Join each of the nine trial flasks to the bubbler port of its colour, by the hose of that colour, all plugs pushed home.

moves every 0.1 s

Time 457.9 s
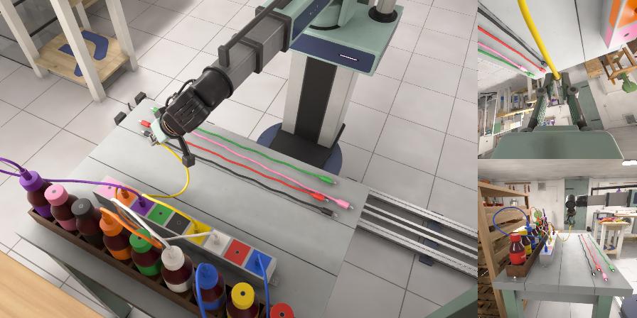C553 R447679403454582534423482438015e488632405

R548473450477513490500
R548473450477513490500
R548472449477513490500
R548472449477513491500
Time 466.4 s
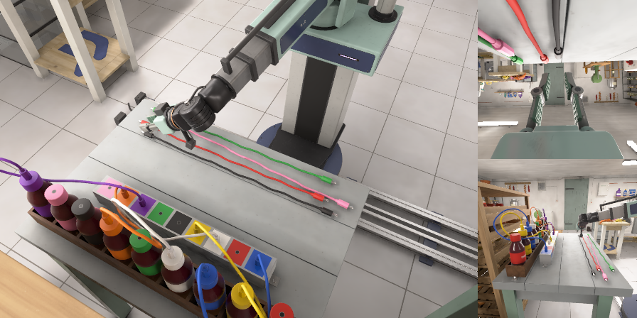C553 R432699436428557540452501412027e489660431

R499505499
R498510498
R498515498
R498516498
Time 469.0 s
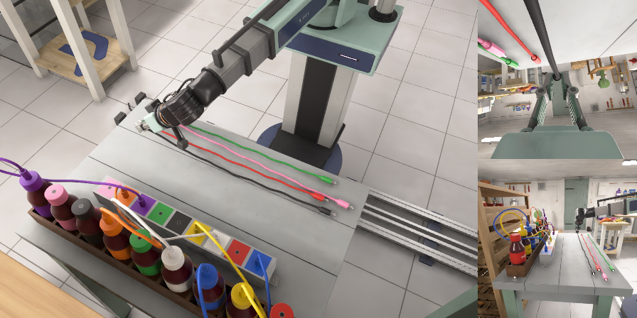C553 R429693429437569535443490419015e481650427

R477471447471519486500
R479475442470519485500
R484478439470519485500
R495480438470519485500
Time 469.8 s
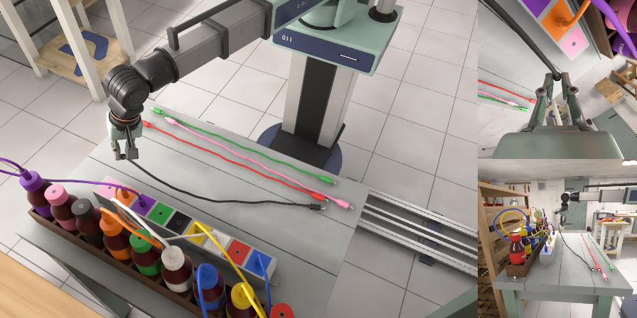C553 R427679391473596497410474466015e460625410

R553499457469519485500
R556501460469520485500
R557502461469520485500
R557503461470519485500
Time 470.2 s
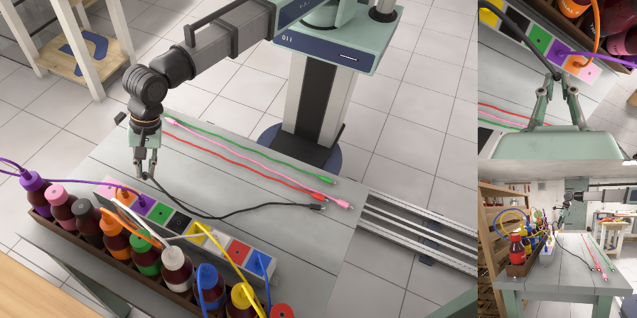C553 R444679377485594468402483496015e470626413

R555504461472518486500
R547510460477514489500
R536516459484510492500
R521520465491506496500
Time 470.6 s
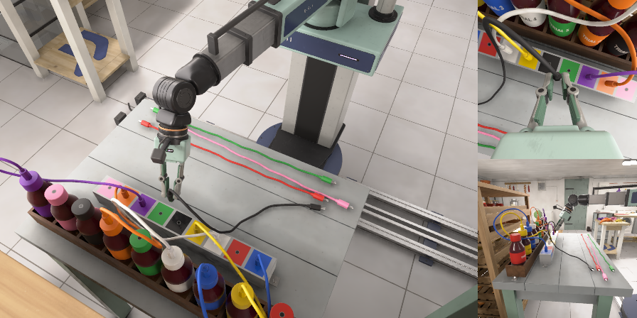C553 R460681363490583446401498516015e482633413

R509519473
R502513484
R500507493499500500500
hold
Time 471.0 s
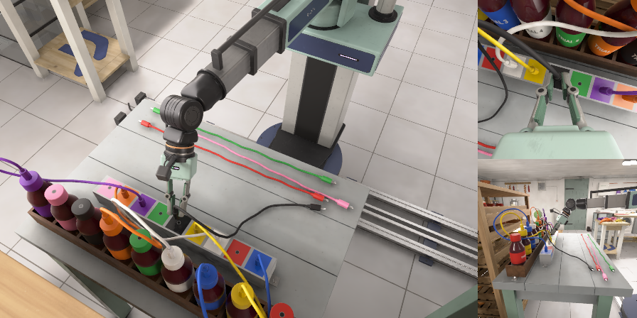C553 R462686356489582443402500518015e483638408

hold
hold
hold
R500502500
R500506500
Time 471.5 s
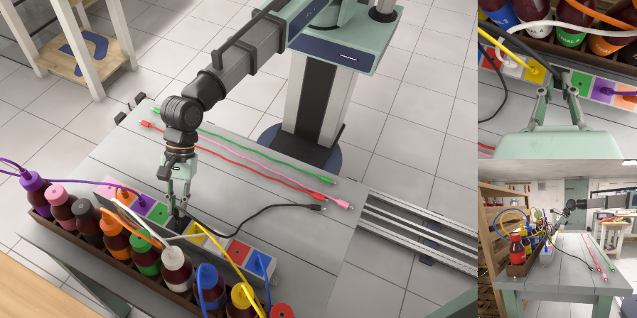C553 R462687356490581443402500518015e483639409

R500511500501500499500
R500516500
R500519500
R500520500500500500500
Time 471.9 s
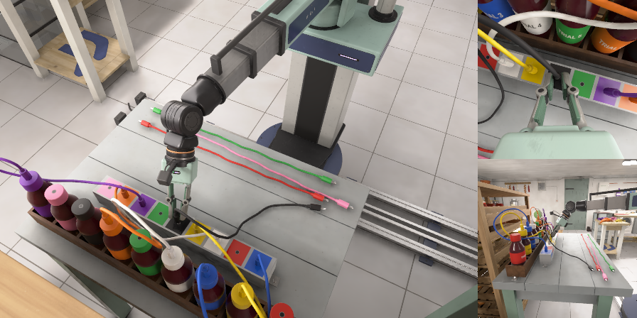C553 R462691356490582443402501518015e483642408

R500519500
R500518499
R500515499
R500511499
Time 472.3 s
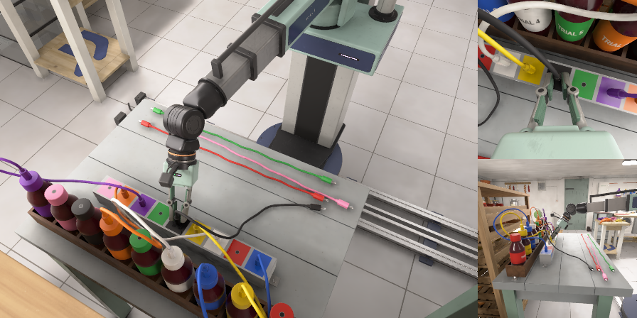C553 R462693356489580441402501519015e483645409

hold
hold
R500512499
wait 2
R500508499
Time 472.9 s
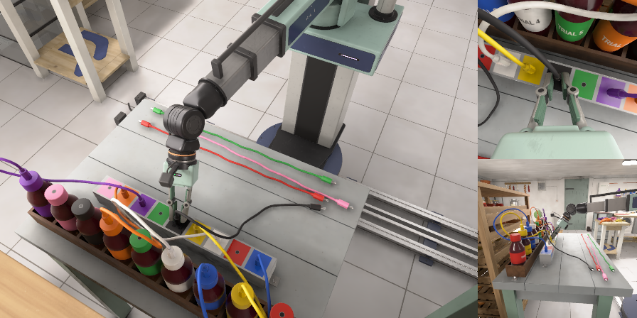C553 R462693356489580441402500519015e483645409

R500505499
R500501500
R500499500
R500498500
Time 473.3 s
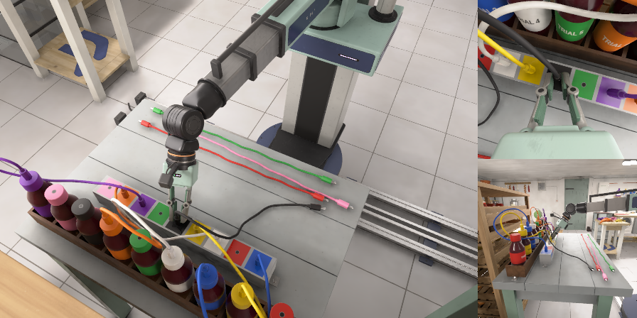C553 R462693356490581442402501518015e483644408

hold
hold
R501498500500500500512
hold
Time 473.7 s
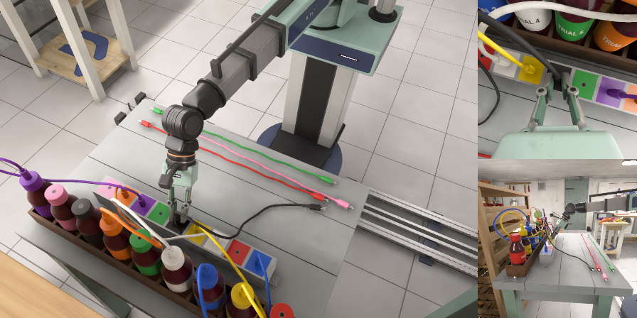C553 R462693356490582443402501518015e483644408

hold
hold
hold
hold
R500500502
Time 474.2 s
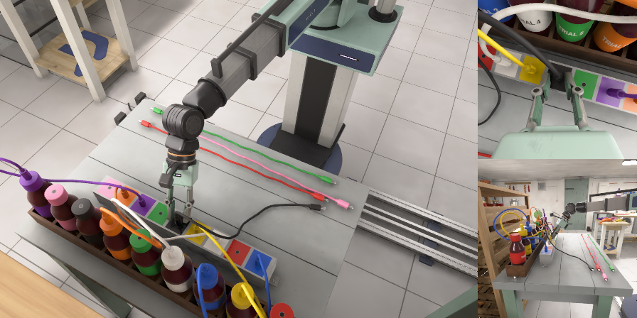C553 R462693356490582443402501518027e483644408

R501497508
R503493516501500499500
R507485528502503496500
R511478537505507492500
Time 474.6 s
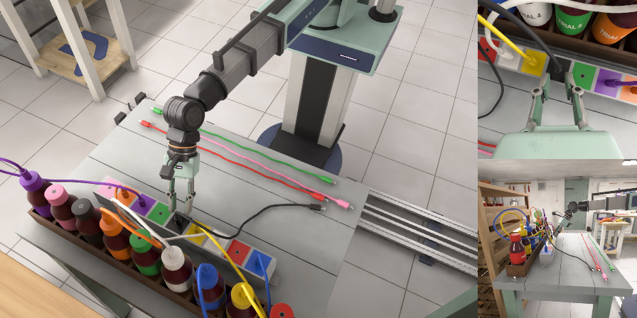C553 R464690362491582444402503520027e484642412

R519469538510513486500
R527462533514517480500
R534458523516520476500
R539457515517522474497
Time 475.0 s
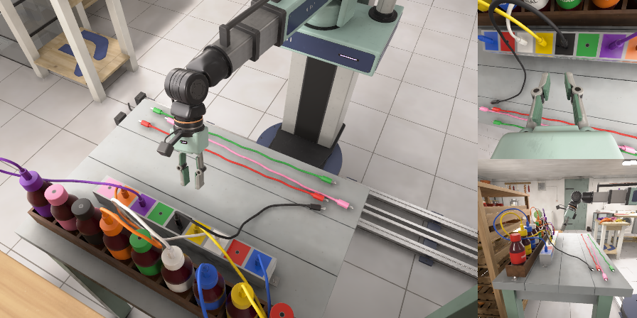C553 R472678372501591458410519539027e487629417

R546461509518522474500
R552469505518523473500
R558483502518522473500
R561496500518522473500
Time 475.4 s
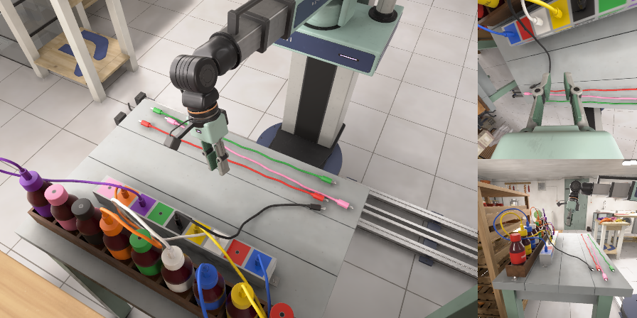C553 R489668374519594473431532565024e491617411

R562508498518522473500
R562514497518522473500
R562518497518523473500
R562519497518523473500
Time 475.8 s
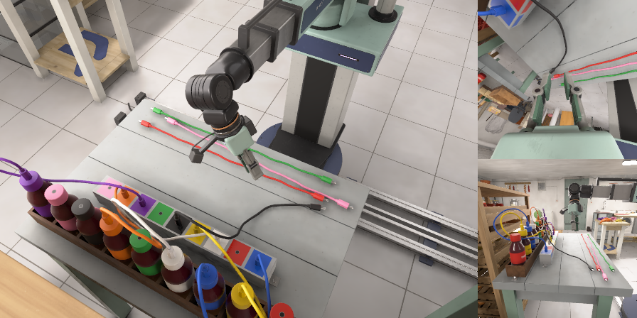C553 R509672374542589484461533586024e498621404

R562520496518523473500
R561519496518522473500
R561519496518522473500
R561519496517522473500
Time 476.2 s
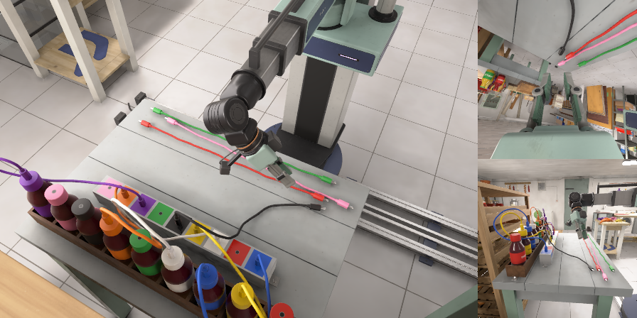C553 R529679372563576488493521597024e504633401

R559521495517522474500
R555525495516521475500
R540535496513517480500
R523544498509512486500
